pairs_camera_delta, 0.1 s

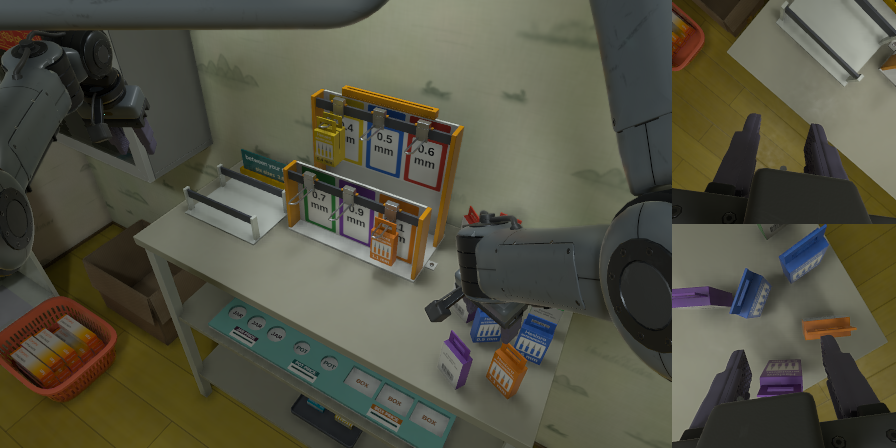R 252 154 746, 28 58 76, 58 54 -62, 62. L -362 -144 837, 2 49 87, 100 0 -2, 40. Base. Camera 753, -1 -76 -65

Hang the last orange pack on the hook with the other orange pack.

R: position x=+21 y=+29 z=-17 rotation rx=+1.7 ry=+5.0 rz=+0.1 | L: position x=+0 y=+0 z=+0 | base forward=+0 left=+0 turn_left=+0.0
